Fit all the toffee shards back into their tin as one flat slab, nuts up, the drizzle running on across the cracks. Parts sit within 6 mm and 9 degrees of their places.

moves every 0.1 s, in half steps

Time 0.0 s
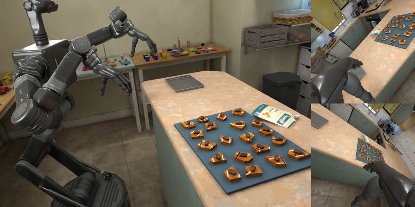C525 R451590478500600500600500493096t515488623i521606624m504606625r487607622l472604602e390583424 L479570554500600500400500507096t515512623i521394624m504394625r487393622l472396602e440544630

R497498503 L497498503
R497492503e494482494 L497492503e508516495
R497478503e485454488 L497478503e516536480
R497462501e481432487 L497464501e518548468
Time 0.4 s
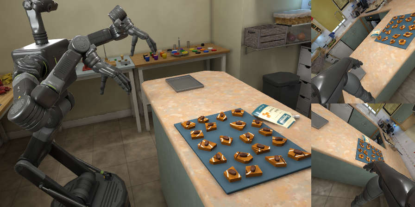C525 R451587478500600500600500493096t515488623i521606624m504606625r487607622l472604602e389580423 L479568554500600500400500507096t515512623i521394624m504394625r487393622l472396602e441547629

R499460502e483434489 L499462502e516546463
R499474502e488454493 L499476504e515550459
R499488504e493476495 Le507546469
hold
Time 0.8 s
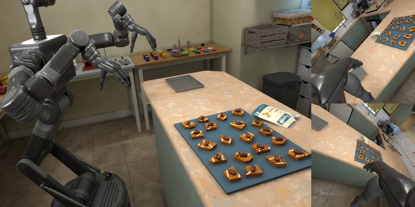C525 R451583478499600500600501493096t515488623i521606624m504606625r487607622l472604602e386570422 L479564554500600500400500507096t515512623i521394624m504394625r487393622l472396602e443556622

hold
R497496503
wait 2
B504498496
B512494490
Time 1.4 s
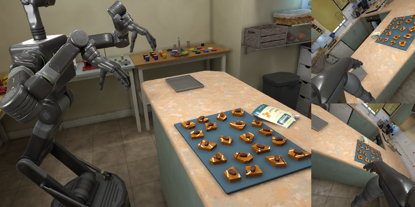C525 R451583478500600500600500493096t515488623i521606624m504606625r487607622l472604602e386570421 L479564553500600500400500507096t515512623i521394624m504394625r487393622l472396602e444557621

B522489481
B530484474
B538480467
B545475461
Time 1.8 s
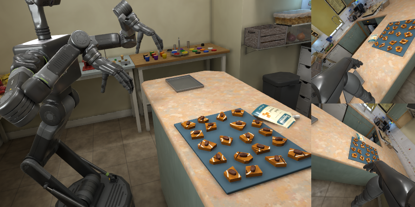C525 R456583465500600500599500486096t515488623i521606624m504606625r487607622l472604602e388570413 L490563539500600500401500514096t515512623i521394624m504394625r487393622l472396602e459557608

B551472456
B555469452
B559467448
B562465445
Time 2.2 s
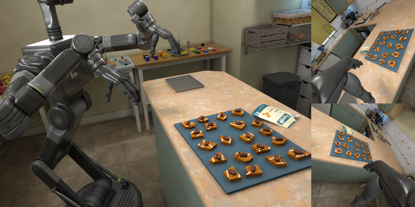C525 R464583438500600500596500473096t515488623i521606624m504606625r487607622l472604602e390570395 L508564506500600500404500527096t515512623i521394624m504394625r487393622l472396602e486557580

B563465444
B562465445
B562466446
B560467448
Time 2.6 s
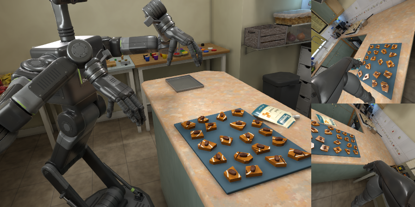C525 R469583405500600500591500458096t515488623i521606624m504606625r487607622l472604602e389570375 L523564466500600500409500542096t515512623i521394624m504394625r487393622l472396602e513557542

B556469451
L499498504 B550472456
B544476461
B537480468
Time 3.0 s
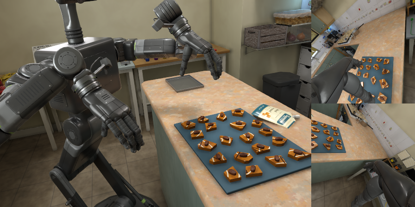C525 R470584377500600501584501446096t515488623i521606624m504606625r487607622l472604602e385570359 L530564430500600501416499554096t515512623i521394624m504394625r487393622l472396602e531557508

B530484474
B522489481
B512494489
hold
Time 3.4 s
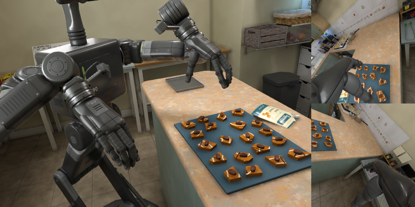C525 R468583365500600501581500442096t515488623i521606624m504606625r487607622l472604602e384570351 L532564414500600501419500558096t515512623i521394624m504394625r487393622l472396602e537557492

hold
hold
hold
hold
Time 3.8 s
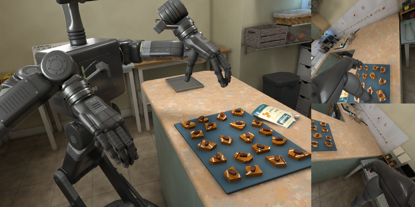C525 R468583366500600500581500442096t515488623i521606624m504606625r487607622l472604602e383570351 L532563416500600500419500558096t515512623i521394624m504394625r487393622l472396602e537557492

hold
hold
hold
hold
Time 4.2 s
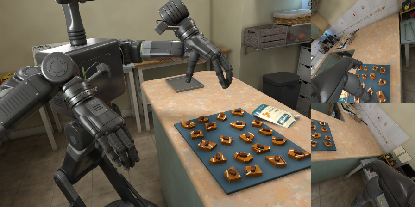C525 R468583365500600500581500442096t515488623i521606624m504606625r487607622l472604602e383570351 L532564415500600500419500558096t515512623i521394624m504394625r487393622l472396602e537557492

L499498504
R499498502 Li499500500m500513500r500505501
Li497500500m500539491r500528499l501515506
Li495500500m501556468r501560477l505546502
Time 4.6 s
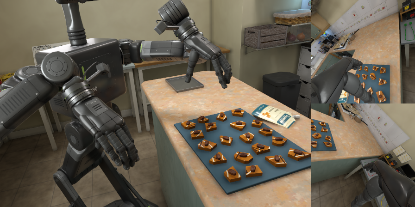C525 R468583365500600500581500442096t515488623i521606624m504606625r487607622l472604602e383570351 L532564415500600500419500558094t515512623i520394624m504412624r487403623l472399604e537557491

Li495500500m502545454r502558452l507563477
Lm502521461r505532448l506546454
Lm501505480r502507469l504517459
Lr500500493l501500479
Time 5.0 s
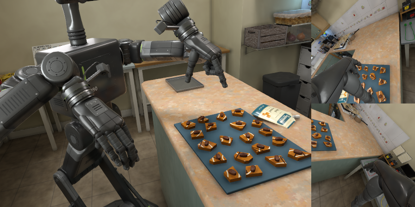C525 R468583365500600500581500442096t515488623i521606624m504606625r487607622l472604602e383570351 L532564415500600500419500558072t515512623i515395624m506456576r490460569l478463566e537557491

Lr500500498l501499496
Lr500499498l500499497
Lr500500498l500500498
Lr500500499
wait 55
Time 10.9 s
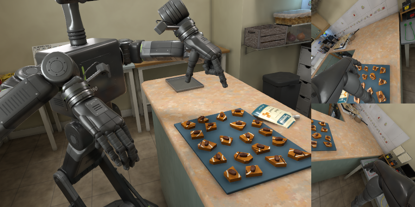C525 R468583365500600500581500442096t515488623i521606624m504606625r487607622l472604602e383570351 L532564415500600500419500558072t515512623i515395624m506456575r490460567l479461560e537557491

L498508510500504500500t500497501i500508502
L498520516500508500500t500492502i500514502e510508525
L500542530500516500500t500489501i500516497e519508554
L499564542500522500500t500488500i500512493e524512579
